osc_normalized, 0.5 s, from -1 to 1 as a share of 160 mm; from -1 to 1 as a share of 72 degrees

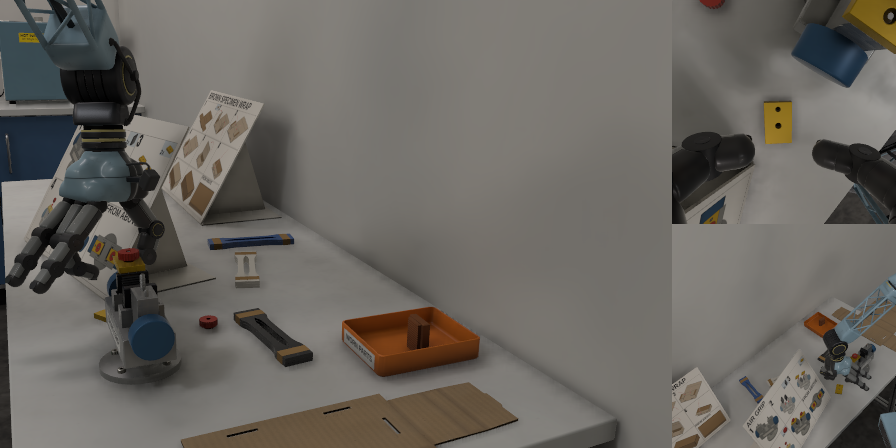R 473 304 72, 5 -11 -99, -44 -89 8, 44, tips 0 -35 158, 30 125 157, 0 32 160, -30 125 157. Base. Camera 955 -535 399, -18 95 -26, 98 19 2

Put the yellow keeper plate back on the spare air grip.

[-0.005, 0.005, -0.147, 0.018, 0.050, 0.032, 0.42, 0.000, 0.000, 0.000, 0.000, 0.000, 0.000, 0.000, 0.000, 0.000, 0.000, 0.000, 0.000, 0.000, 0.000, 0.000]
